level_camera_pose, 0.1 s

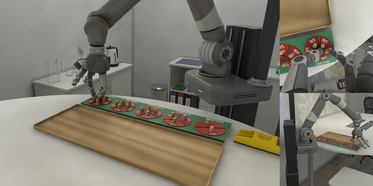R -178 350 925, -7 100 6, -72 -9 69, 20, tips 0 -23 176, 30 122 159, 0 20 179, -30 123 159. Base. Camera 393, 0 35 94, 100 -1 0
R455587481493600506428491569020t500500500i500500500m500500500r500500500 B500500500

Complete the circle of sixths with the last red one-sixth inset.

R455585481493600506428491569020i500502498r500501499
